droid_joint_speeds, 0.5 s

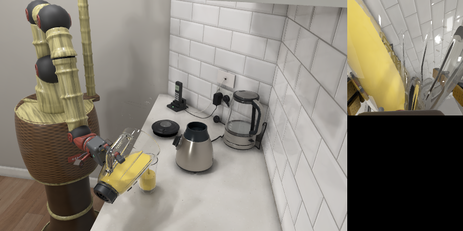R joints 4 -11 88 84 -15 -68 -67, 662 25 186, 98 17 -8, 13 -29 95, 122. Torso joints 341. Camera 1324 -315 763, -71 55 -45, 60 80 4

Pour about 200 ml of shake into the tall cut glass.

[0.01, 0.02, -0.01, -0.01, -0.02, 0.01, 0.09, 0.15, 0.000]
